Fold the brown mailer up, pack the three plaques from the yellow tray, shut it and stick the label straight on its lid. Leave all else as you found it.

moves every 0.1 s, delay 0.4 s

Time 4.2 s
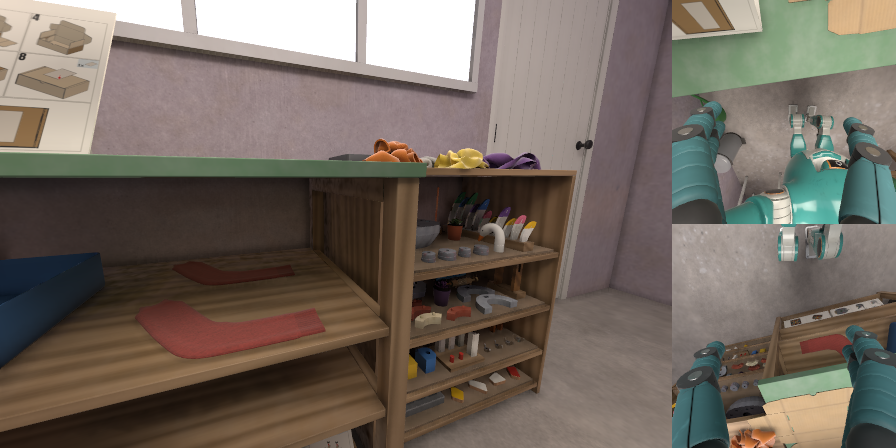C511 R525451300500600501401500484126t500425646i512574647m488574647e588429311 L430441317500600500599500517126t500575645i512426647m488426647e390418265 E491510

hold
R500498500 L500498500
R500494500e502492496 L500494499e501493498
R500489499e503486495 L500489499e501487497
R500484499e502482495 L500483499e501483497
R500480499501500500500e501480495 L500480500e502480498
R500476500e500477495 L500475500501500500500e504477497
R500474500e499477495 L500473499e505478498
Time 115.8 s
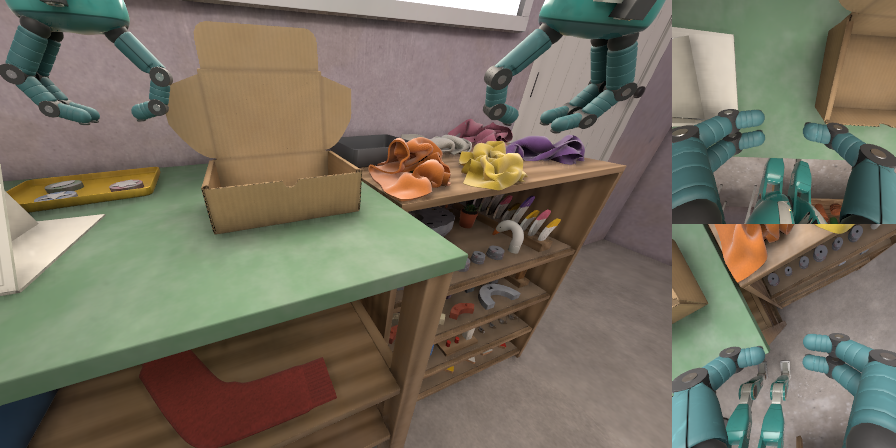C529 R558509333493596527600509497036t500473630i512526631m488526631e619450270 L435509332499600501593500537037t500527629i512474631m488474631e391445272 E500529

L498500489500496499500 B501517478
L498500489500495500500 B501517478
L498501489500495500500 B502517478
L498500489500496500500 B502516479
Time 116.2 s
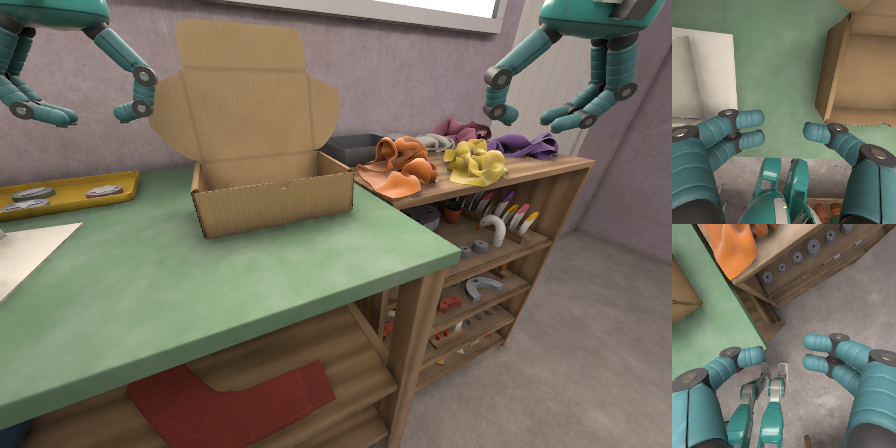C529 R558509333493596527600509497036t500473630i512526631m488526631e619450270 L433509327500600501590500543037t500527629i512474631m488474631e387445268 E500529

L499500489499496500500 B501515479
L499500489499496500500 B501515479
L499500490500496500500 B501515480
L499500490500496500500 B501515480
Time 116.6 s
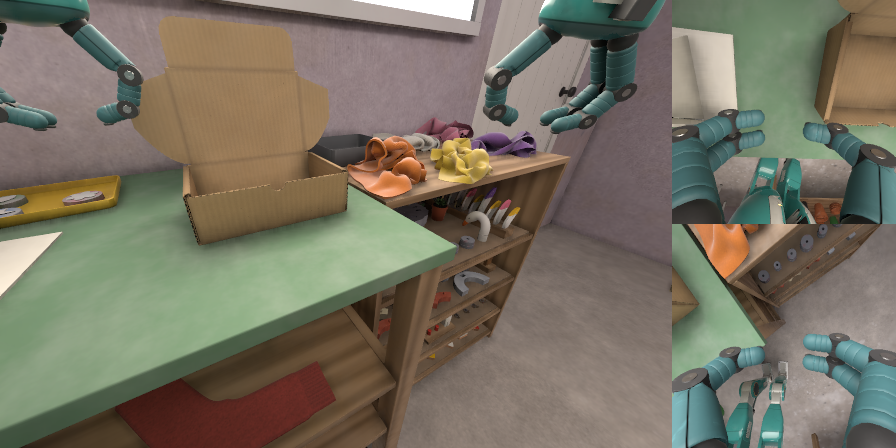C529 R558509333493596527600509497036t500473630i512526631m488526631e619450270 L433509322500600501587499549037t500527629i512474631m488474631e385443265 E500529

L499500491500496500500 B501514481
L500500491500497500500 B501513482
L500500491500497500500 B501513483
L500500491500497500500 B501512484
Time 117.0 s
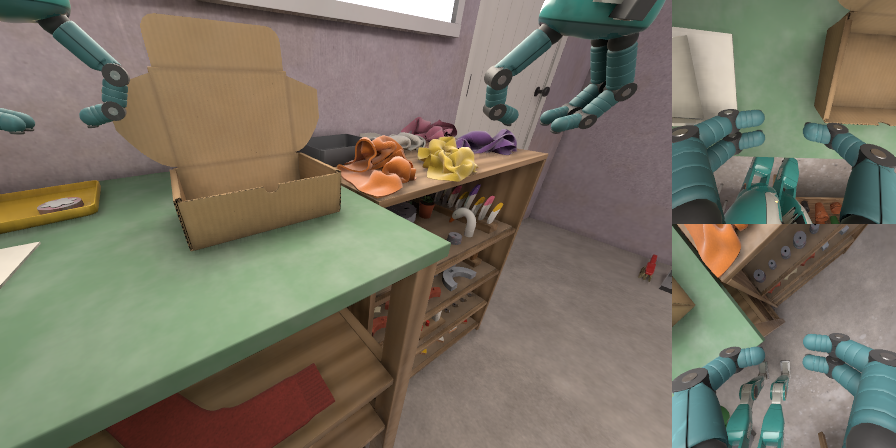C529 R558509333493596527600509497036t500473630i512526631m488526631e619450269 L432509318500600501584500554037t500527629i512474631m488474631e383443262 E500529

L500500492499497500500 B501512484
L500500493499497500500 B500511485
L500500493500497500500 B500511486
R500500500 L500500493500497500500 B501510487
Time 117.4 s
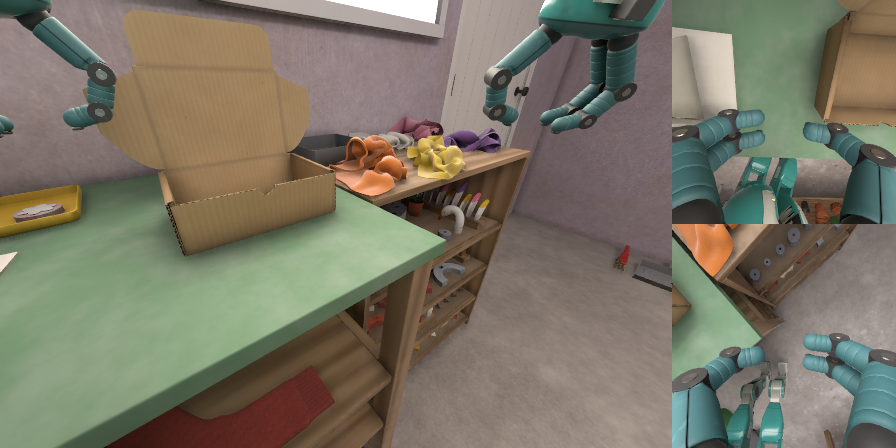C529 R558509333493596527600509497036t500473630i512526631m488526631e619450269 L432509313500600501581500558037t500527629i512474631m488474631e380442260 E500529

L500500494500498500500 B501509488
L501500494500498500500 B500508489
L501500495500498500500 B500508489
L500499495500498500500 B501507490
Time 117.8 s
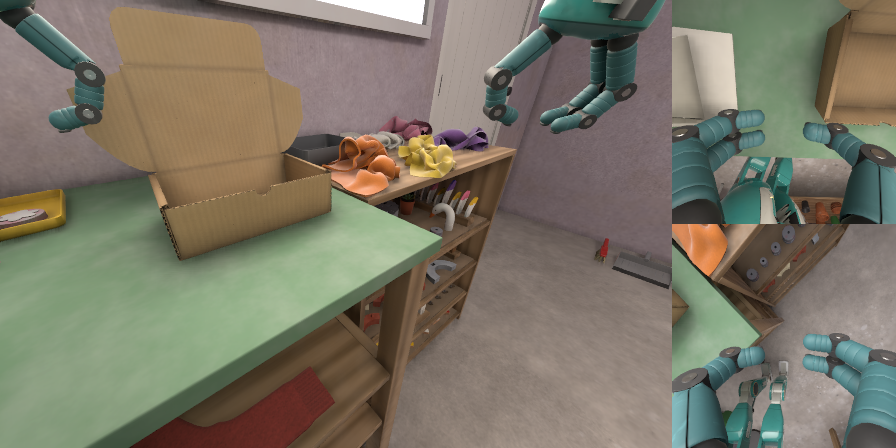C529 R558509333493596527600509497036t500473630i512526631m488526631e619450269 L432509310500600501579500562037t500527629i512474631m488474631e379442258 E500529

L500500495500498500500 B501506491
L500500497 B500506493
L501500497500499500500 B500505494
L500500496500499500500 B500504495
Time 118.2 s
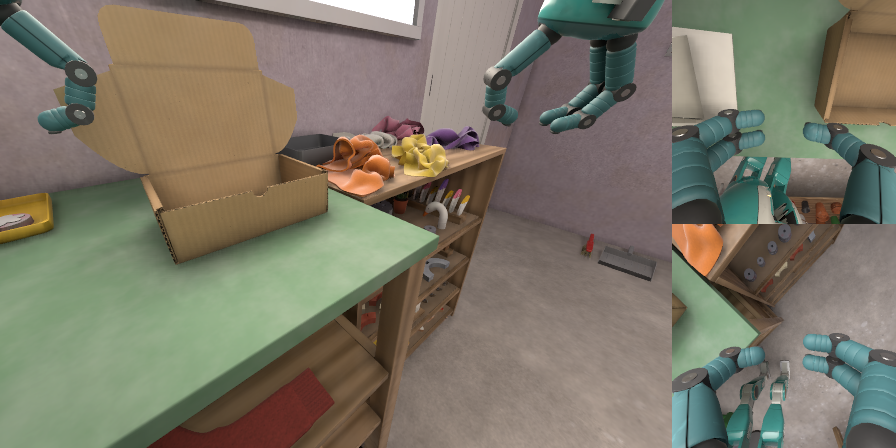C529 R558509333493596527600508497036t500473630i512526631m488526631e619450269 L432509308500600501577500564037t500527629i512474631m488474631e378442257 E500529

B500503496
L501500499 B500502497
L500500499500499500500 B500502498
hold
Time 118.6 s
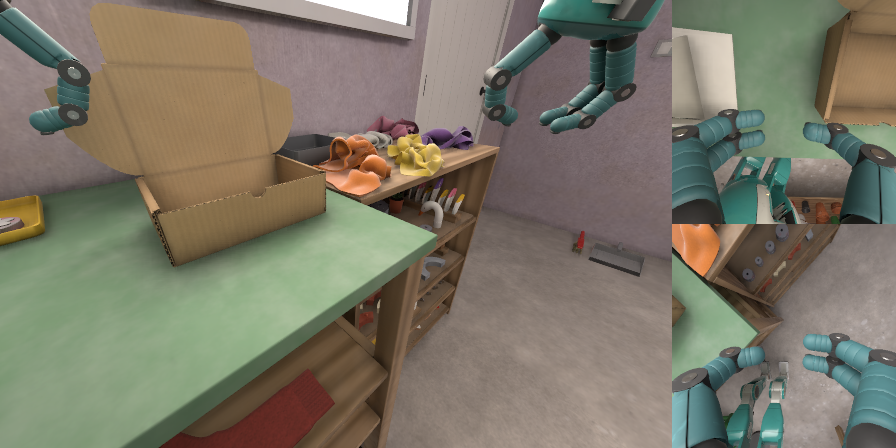C529 R558509333493596527600508497036t500473630i512526631m488526631e619450269 L432509306500600501575500566037t500527629i512474631m488474631e378442256 E500529

hold
hold
L501500500
hold
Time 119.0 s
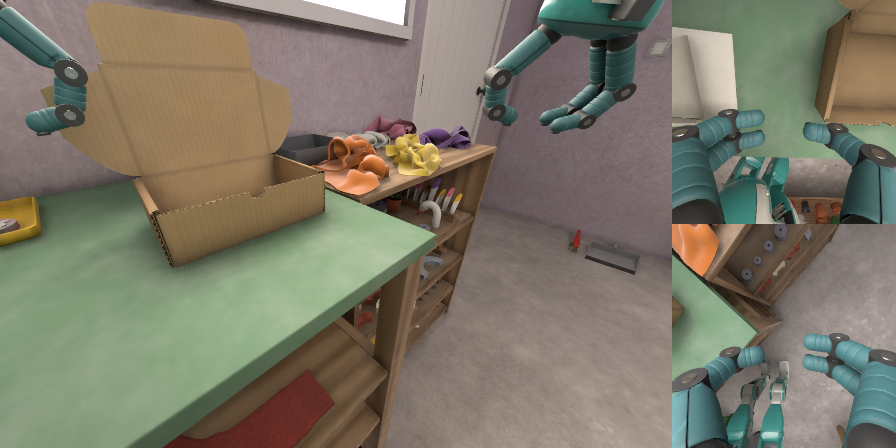C529 R558509333493596527600508497036t500473630i512526631m488526631e619450269 L432509306500600501575500567037t500527629i512474631m488474631e377442256 E500529

hold
hold
E510499
E534497
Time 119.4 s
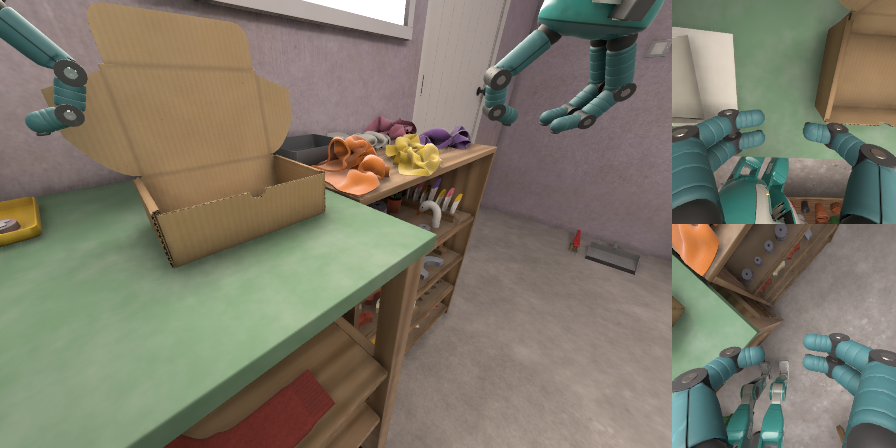C529 R558509333493596527600508497036t500473630i512526631m488526631e619450269 L432509306500600501575500567037t500527629i512474631m488474631e377442256 E500529

E568494
E600491
E621488
E626488
E612489
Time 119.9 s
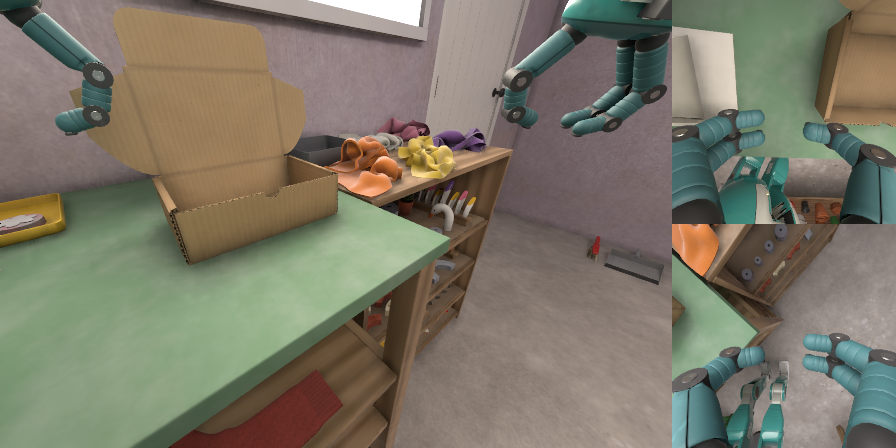C528 R570509326496596528599508485036t500473630i512526631m488526631e622450255 L442509313500600501582500557037t500527629i512474631m488474631e381442270 E507528

E584492
hold
hold
hold
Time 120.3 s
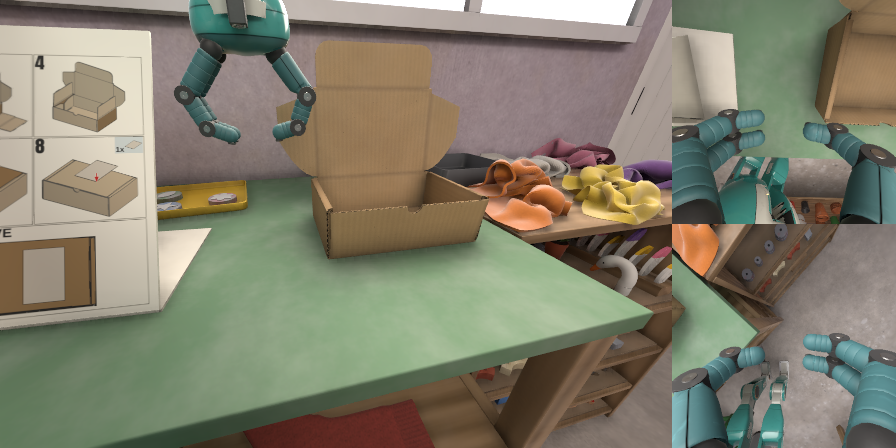C525 R608510280510596526579508439036t500473630i512526631m488526631e619451192 L490510331500600501599500510037t500527629i512474631m488474631e417443324 E536525

hold
hold
hold
hold
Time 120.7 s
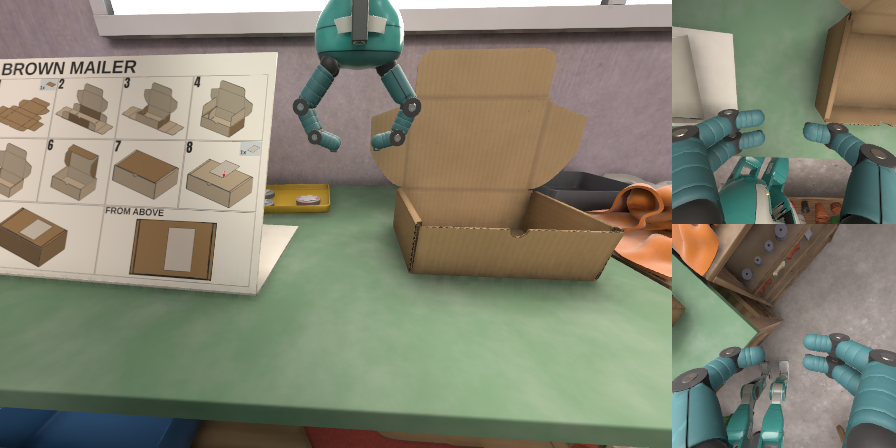C524 R615511261514596524567508427036t500473630i512526631m488526631e611452173 L507510332500600501600500493037t500527629i512474631m488474631e433443336 E546524

Lt500501501i500499501m500499501
Lt500508508i500491508m500491508
Lt500524516i500475516m500475516
Lt500538515i500462514m500462514
Lt500535508i500467508m500467508
Lt500522501
Lt500512498i500490499m500489499
Li500495499m500495499
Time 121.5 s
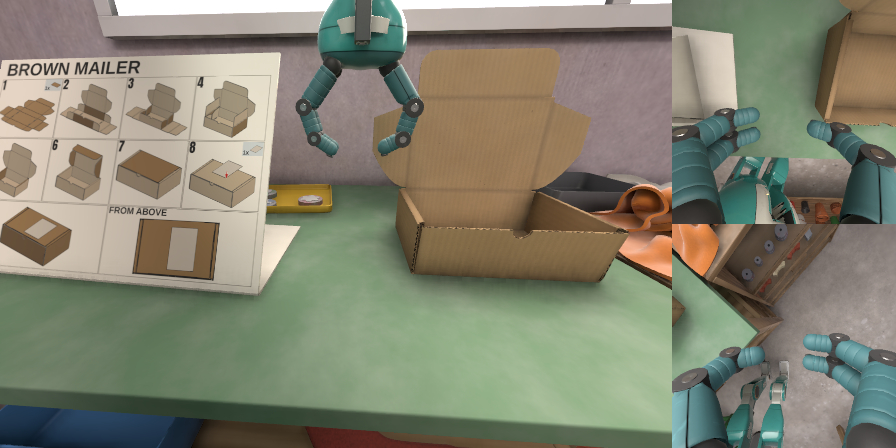C524 R615511261514596524567508426036t500473630i512526631m488526631e611452173 L507510332500600501600500493057t500537638i512463640m488463640e434443336 E546524

hold
Lt500501500
Le502490497
Le502483495
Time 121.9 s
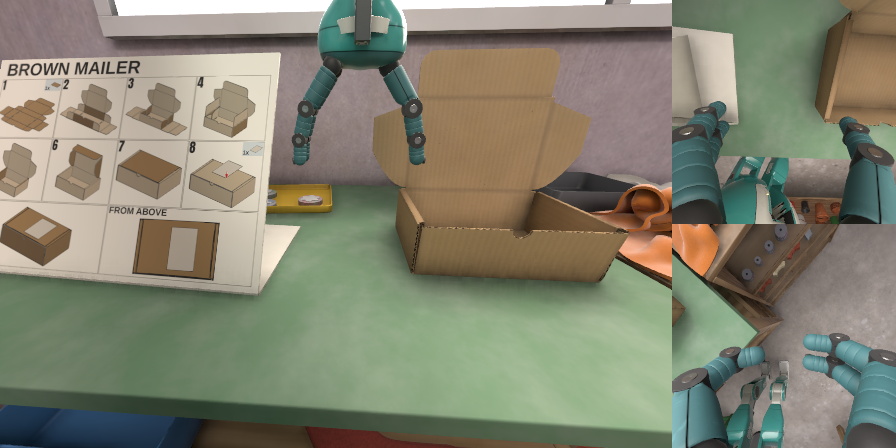C524 R615511261514596524567508426036t500473630i512526631m488526631e611452173 L507510332500600501600500493126t500572646i512429648m488429647e433443336 E546524

Le503481494
Le502483495
L500499501e503481494
Re500499500 Le504483493
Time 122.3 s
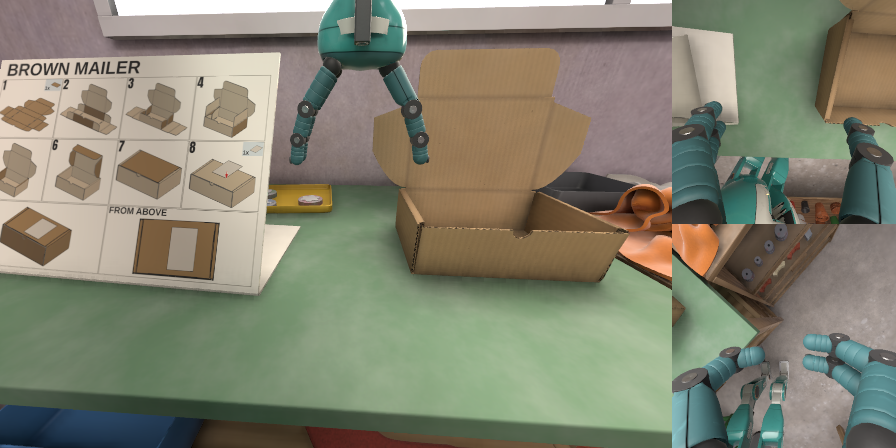C524 R615511261514596524567508426036t500473630i512526631m488526631e611452173 L507510332500600501600500493126t500575645i512426647m488427647e434439335 E546524

Le505482492
L499501500e506482492
Le504481491
Le507480490
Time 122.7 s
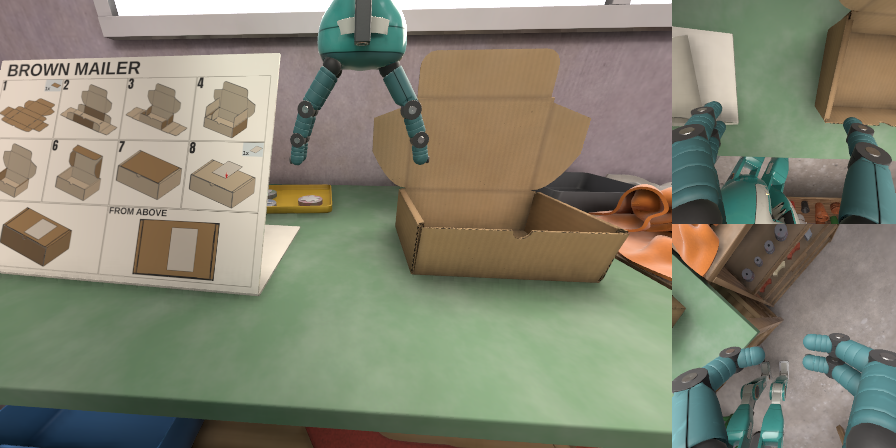C524 R615511261514596524567508426036t500473630i512526631m488526631e611451173 L507511332501600501600499493126t500575646i512426647m488427647e435432332 E546524

L499501500e509481490
L500498501501499500500e508479488
Le511477486
Le513479486
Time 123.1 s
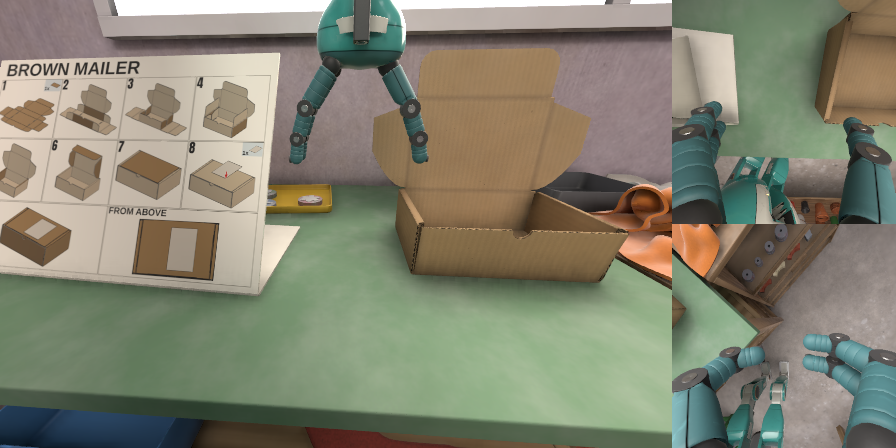C524 R615511261515596524567509426036t500473630i512526631m488526631e611451173 L507511332501600501600499493126t500575646i512426647m488427647e438424329 E546524

hold
L500500501
hold
hold
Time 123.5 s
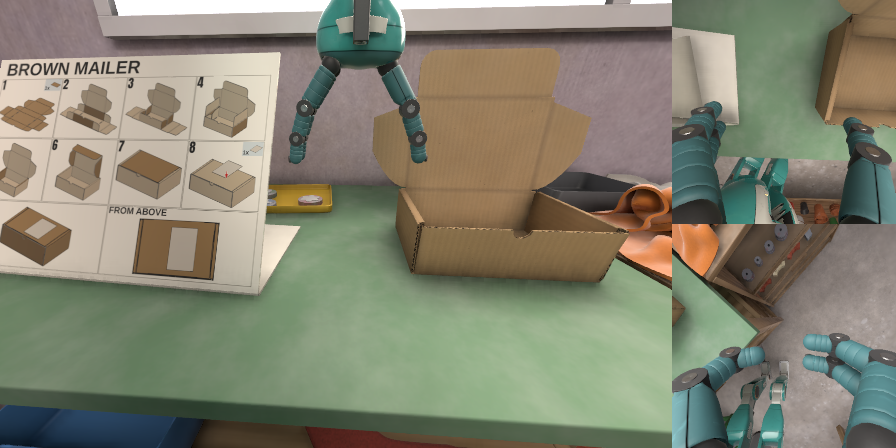C524 R615511261514596524567508426036t500473630i512526631m488526631e611451173 L507510332500600501600500493126t500575646i512426647m488427647e443415323 E546524

hold
L500503503500510500500t500496500i500504500m500504500e496508506
L499505508499520500500t500488500i500512500m500512500e491519513
L498507511499524500500t500488500e489524515
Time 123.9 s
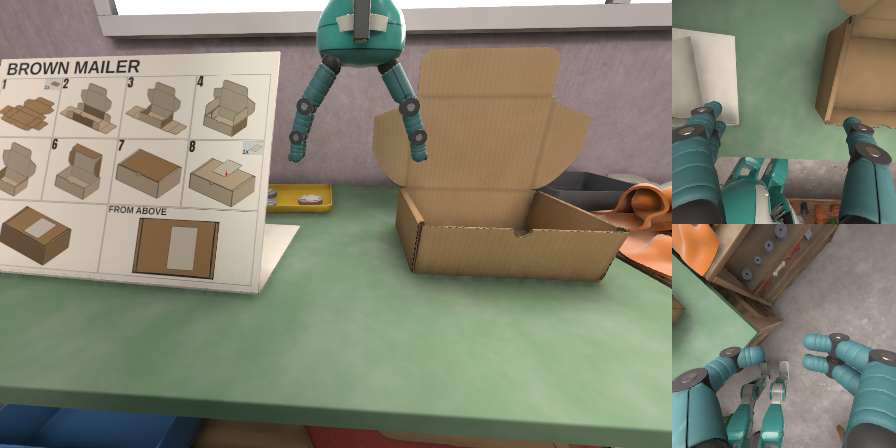C524 R615510261514596524567508426036t500473630i512526631m488526631e611451173 L507510332500600501600500493126t500575646i512426647m488427647e443414323 E546524

L498507511499525500500t500490499i500510499m500511499e490524514
L497507510500528500500t500493499i500510499m500511499e489525513
L496507511500531500500t500494500i500511500m500511500e488525512
L494511512500533500500t500494500i500512500m500512500
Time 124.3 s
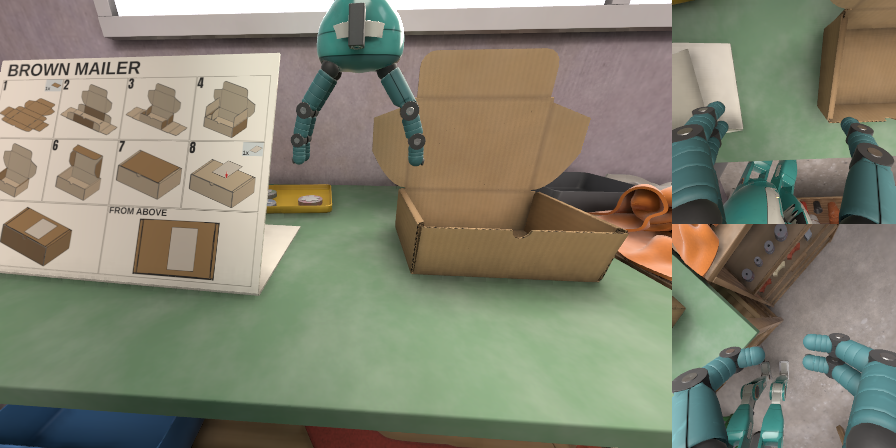C524 R615511261514596524567508426036t500473630i512526631m488526631e611451173 L507512334500600500597500475115t500567646i512435647m488435647e440421327 E546524

L493508515500530499500t500494500i500512500m500511500
L489504525500515500500t500492500i500505500m500505500
L484500537500500500500t500492500i500505500m500504500
L479500543500495500500t500491500
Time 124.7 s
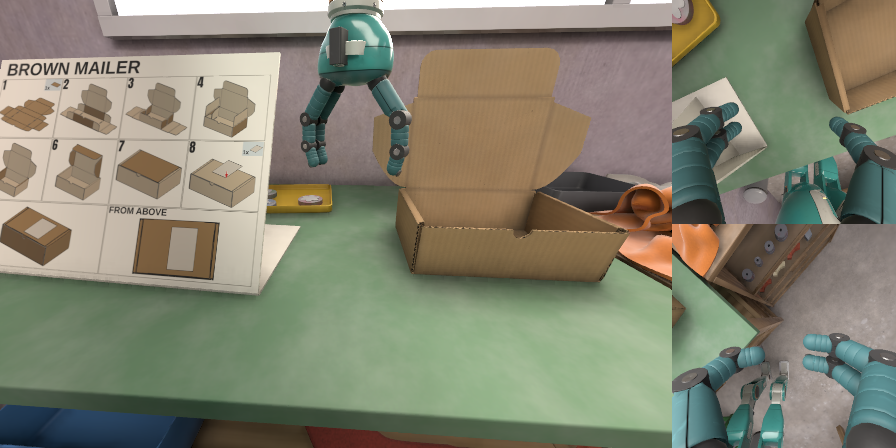C524 R615511261514596524567508426036t500473630i512526631m488526631e611451173 L505515339500600500577500436093t500558645i512447647m488448646e436430332 E546524

L476502542500498500500t500501500m500503500e488505499
L475504542501502500500t500498500i500506500m500506500
L477506541501506500500t500497500i500501500m500501500
L482512542500511500500t500499500
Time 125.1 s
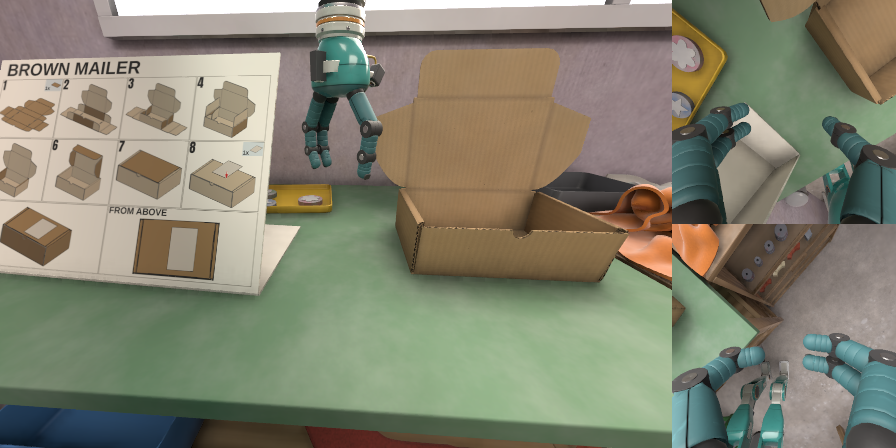C524 R615511261514596524567509426036t500473630i512526631m488526631e611451173 L500516351500600500565500424076t500549646i512456647m488456646e431434333 E546524

L489516544500516500500t500495500i500502500m500502500
L494518545501519500500t500498500i500499500m500499500
L495518543501518500500
L496523531501513500500
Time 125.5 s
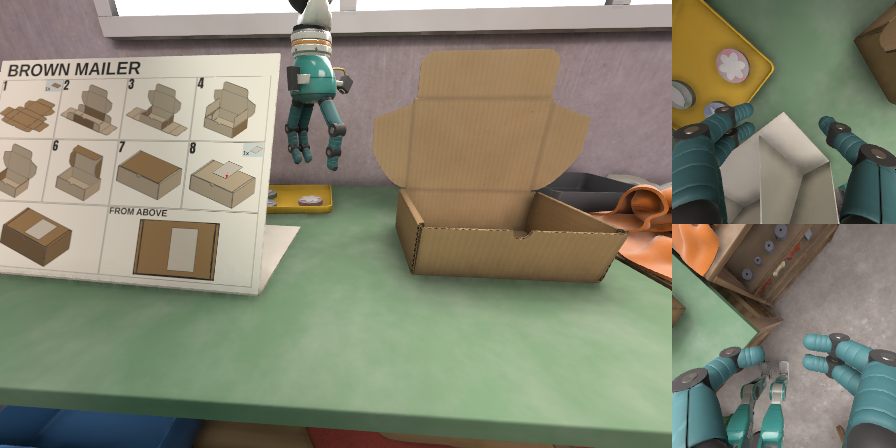C524 R615511261514596524567508426036t500473630i512526631m488526631e611451173 L489519369500600500561500421069t500545646i512460647m488460646e429438334 E546524

L498525515501507499500e513512506
L500517505501503499500
L500506502501501500500
hold
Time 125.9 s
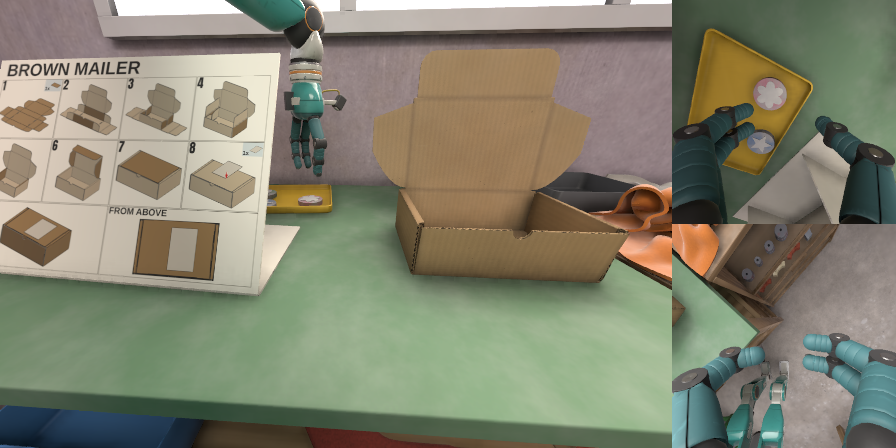C524 R615511261514596524567508426036t500473630i512526631m488526631e611451173 L486527388500600499540499408067t500543646i512459647m488459646e438445338 E546524

hold
L499514498
L498526497
L498527498
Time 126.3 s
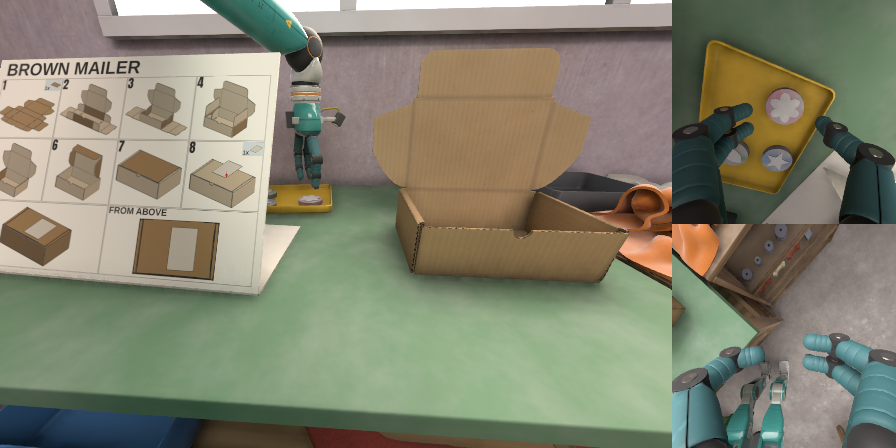C524 R615511261514596524567508426036t500473630i512526631m488526631e611451173 L485533390500600500535500406068t500543646i512459647m488459646e440447338 E546524

L500520500
L500511500
hold
hold
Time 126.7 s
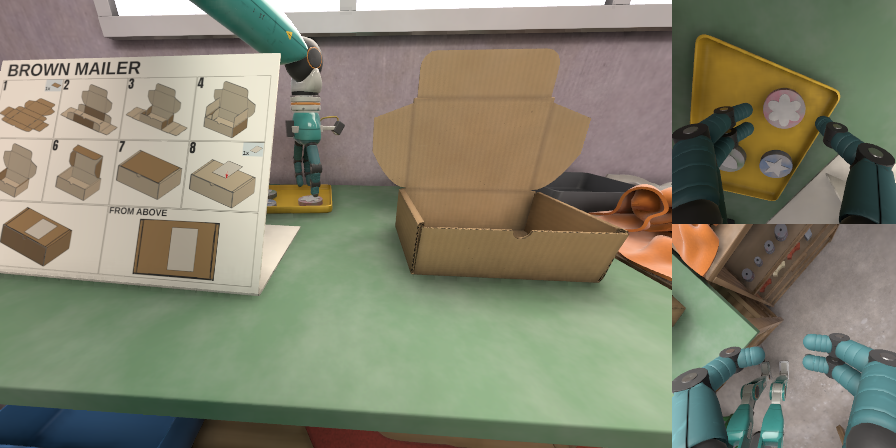C524 R615511261514596524567508426036t500473630i512526631m488526631e611451173 L485540389500600500535500406068t500543646i512459647m488459646e440450339 E546524

hold
Lt500496500i500504500m500504500
Lt500488500i500512500m500512500
Lt500488500i500512500m500512500
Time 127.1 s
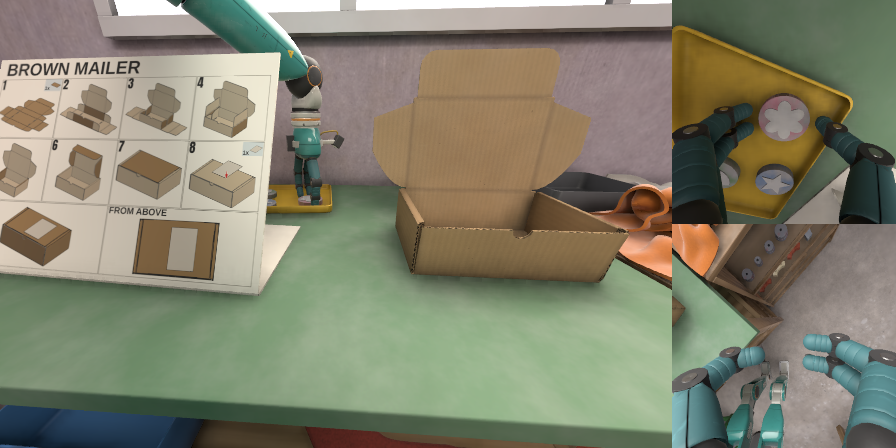C524 R615511261514596524567508426036t500473630i512526631m488526631e611451173 L485544389500600500535500407068t500543646i512459647m488459646e441451340 E546524

Lt500488500i500512500m500512500
Lt500499500i500501500m500499500
Lt500495498i500503499m500502499
Lt500490497i500507498m500505498
Lm500507498
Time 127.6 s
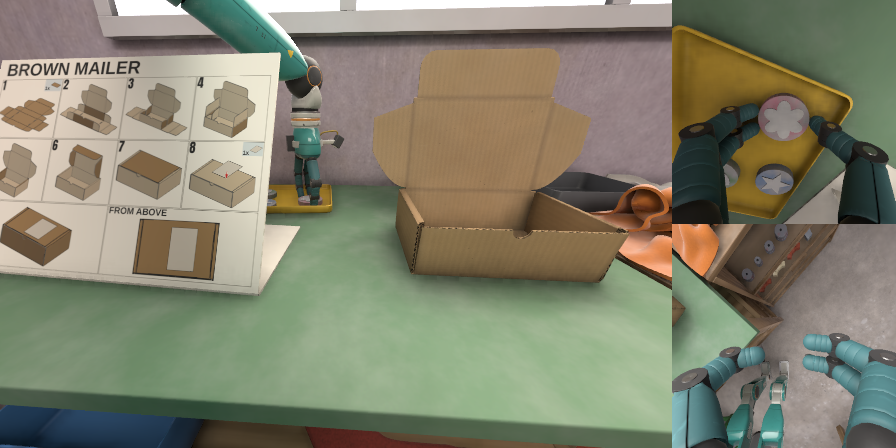C524 R615511261514596524567508426036t500473630i512526631m488526631e611451173 L485544389500600500535500407050t500535646i512467647m488468647e441451340 E546524

Lt500488498i500510498m500509499
Lt500489498
L500499500
L500493500
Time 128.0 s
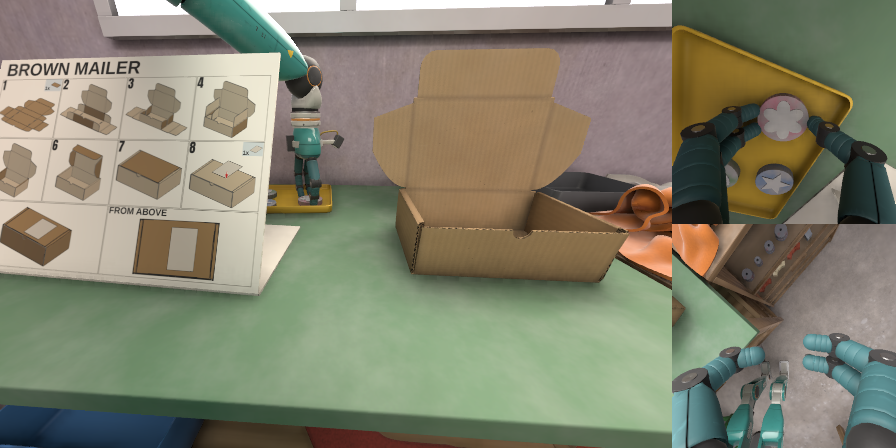C524 R615511261514596524567508426036t500473630i512526631m488526631e611451173 L485544389500600500536500407049t500533645i512467647m488468646e441451340 E546524

L500486500
L500482500
L500483500
L500489500
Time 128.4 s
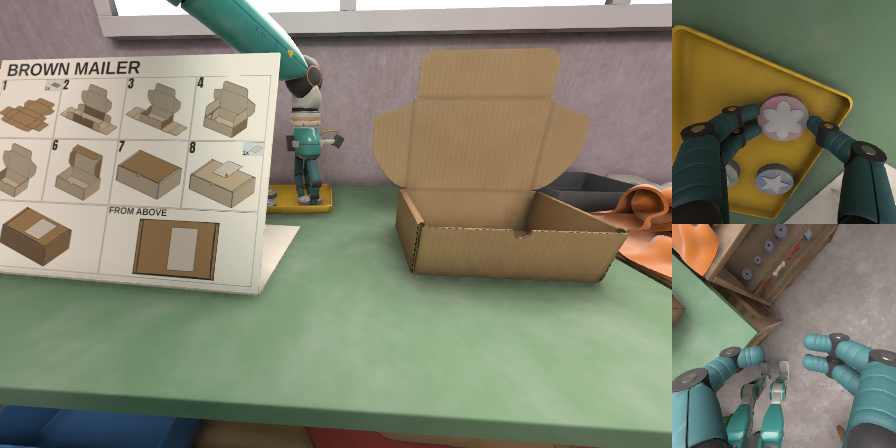C524 R615511261514596524567508426036t500473630i512526631m488526631e611451173 L485543389500600500535500407049t500533645i512467647m488468647e441451340 E546524

hold
hold
hold
L503479493500492500500
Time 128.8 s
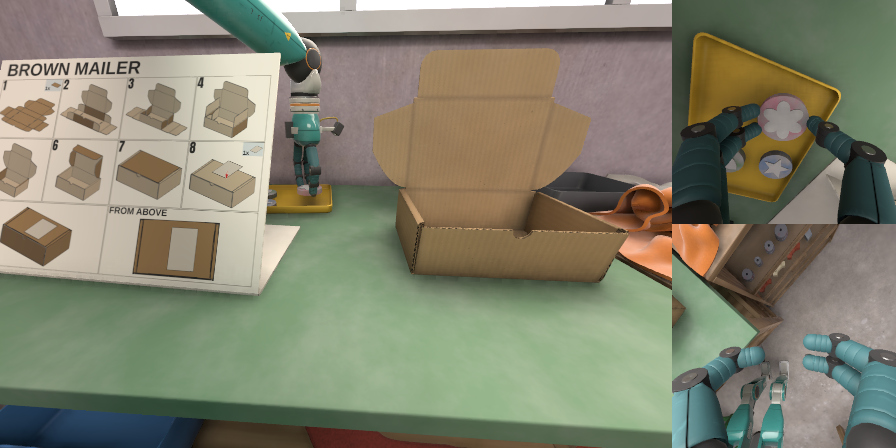C524 R615511261514596524567508426036t500473630i512526631m488526631e611451173 L485536389500600500536500407049t500533645i512467647m488468647e439448339 E546524

L505460484500484500500e489476492
L506459469500482500500
L506473455499484500500
L511482449499486500500
L517485449499488501500e487493494
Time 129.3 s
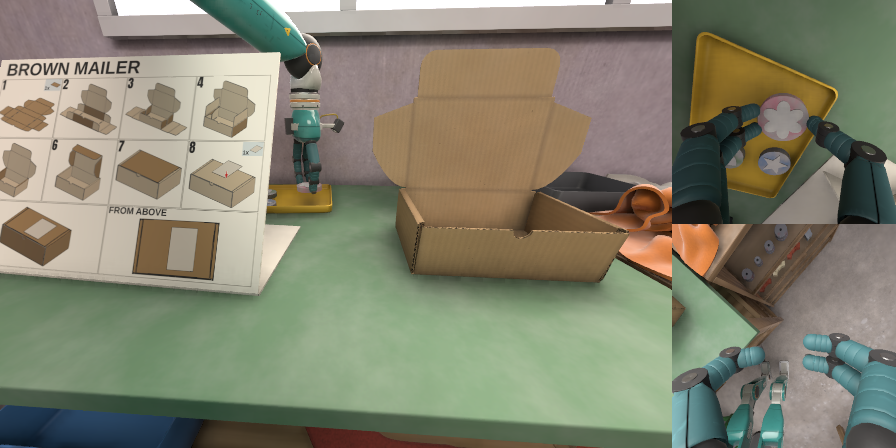C524 R615511261514596524567508426036t500473630i512526631m488526631e611451173 L486530387500600500543500410049t500533645i512467647m488468647e436443337 E546524

L523489450499492501500
L527494450
L527498450499503500500
L527501453500509500500
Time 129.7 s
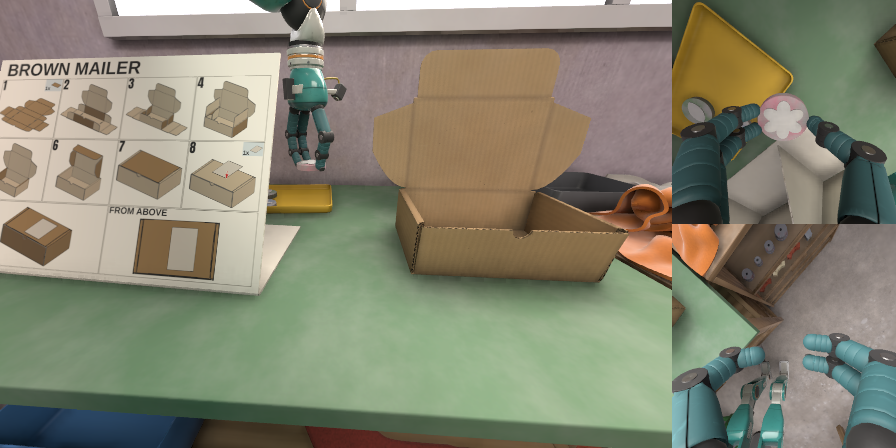C524 R615511261514596524567508426036t500473630i512526631m488526631e611451173 L489520372501600500560500420049t500533645i512467647m488468647e429437333 E546524

L533505468500519500500e531493503
L542508486499527500500e544498505
L551507497499525500500e551501504
L558505497500520500500
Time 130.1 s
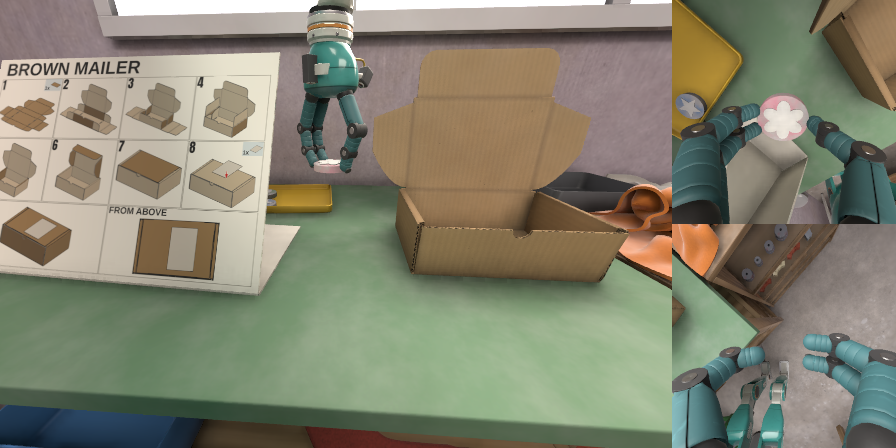C524 R615511261514596524567508426036t500473630i512526631m488526631e611451173 L501517348500600500563500422049t500533645i512467647m488468647e433435333 E546524

L561502496500516499500
L561502495500514499500
L561502495500513499500
L562502495500513499500
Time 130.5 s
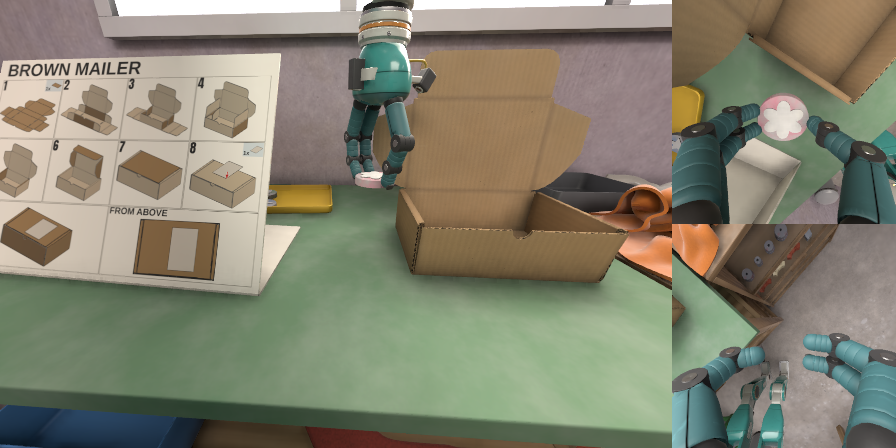C524 R615511261514596524567508426036t500473630i512526631m488526631e611451173 L521519341499600500533500406049t500533645i512467647m488468647e455434335 E546524

L561504495501513499500e557517480
L558507495501512499500
L548519496501511499500
L533534498501509500500
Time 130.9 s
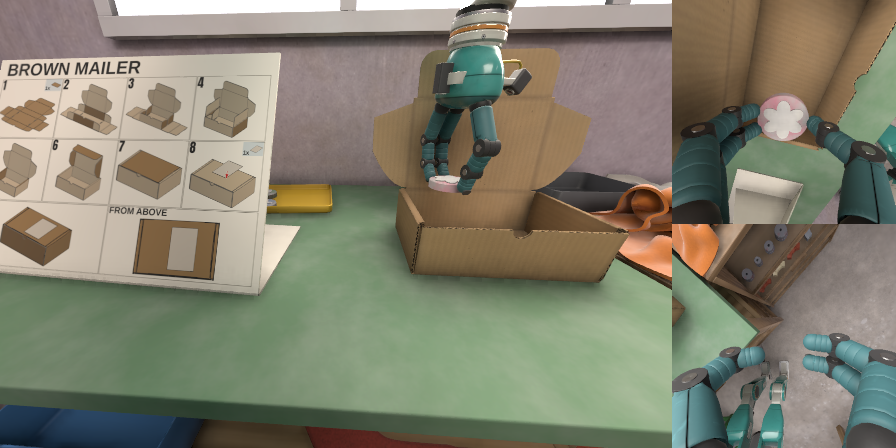C524 R615511261515596524567508426036t500473630i512526631m488526631e611451173 L547520339500600500513500401049t500533645i512467647m488468647e480441331 E546524

L517541500
L505541501
L500533501500500499500
L500522501
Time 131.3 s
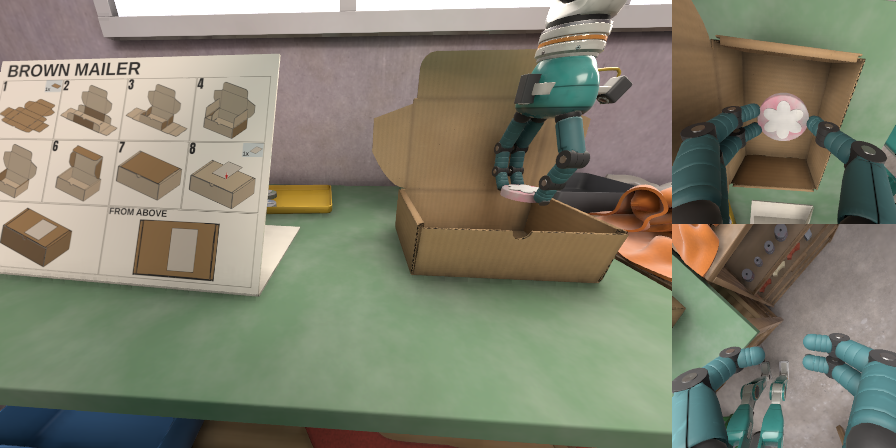C524 R615511261514596524567508426036t500473630i512526631m488526631e611451173 L570527337500600499495499400049t500533645i512467647m488468647e500453322 E546524

L500510500
hold
hold
hold
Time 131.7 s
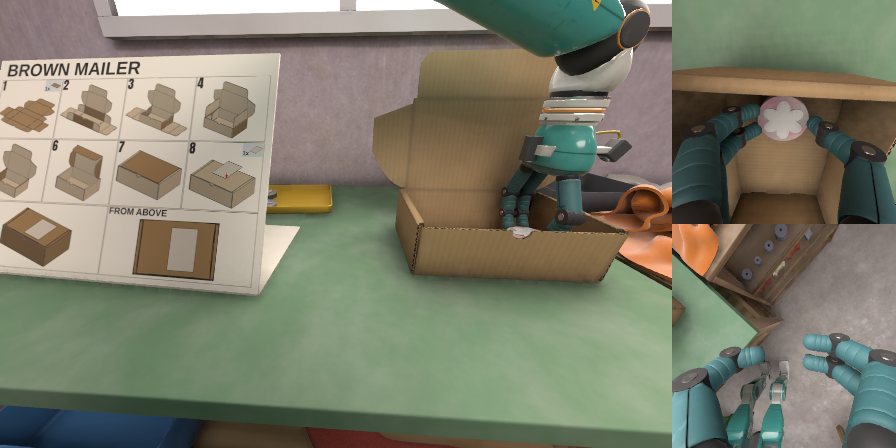C524 R615511261514596524567508426036t500473630i512526631m488526631e611451173 L572542337500600500493499400049t500533645i512467647m488468647e503463320 E546524

L500500500
L500501500t500494499i500505499m500504499
L499501500t500499500i500501500m500501500
L498501500t500502500i500498500m500498500
L498501501t500503500i500497500m500497500
L499497500t500503500i500496500m500496500
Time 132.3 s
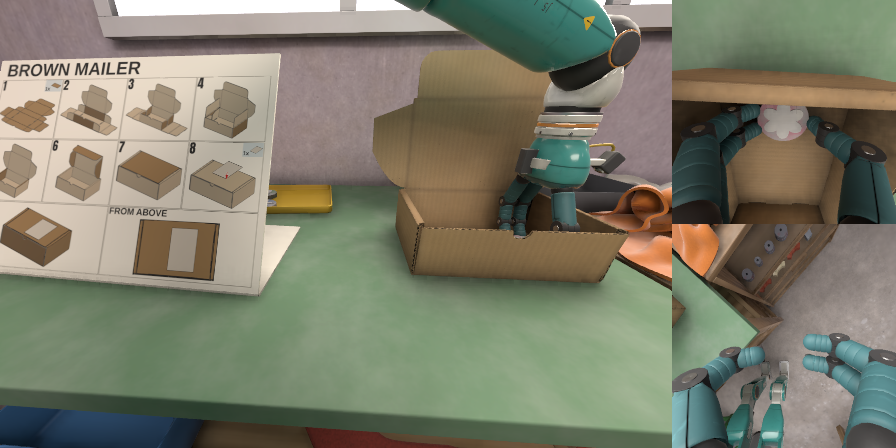C524 R615511261514596524567508426036t500473630i512526631m488526631e611451173 L572544337500600500493500400049t500533645i512467647m488468647e503463321 E546524

L501489500t500507500i500492500m500491500
L501474500i500494500
L498459500
L484455501500499500500e480464510
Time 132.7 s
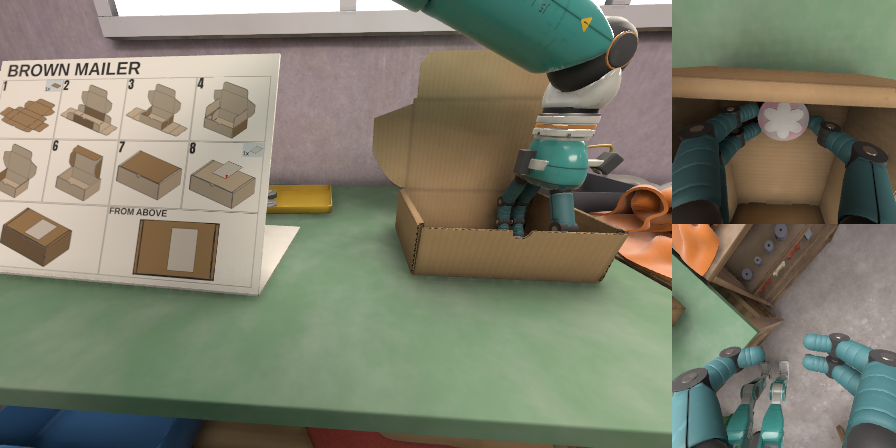C524 R615511261514596524567508426036t500473630i512526631m488526631e611451173 L572544338500600500493500400054t500536645i512465647m488466647e503463321 E546524

L464460503500497500500
L447473505500493500500
L437486506499487501500
L433495506499484501500
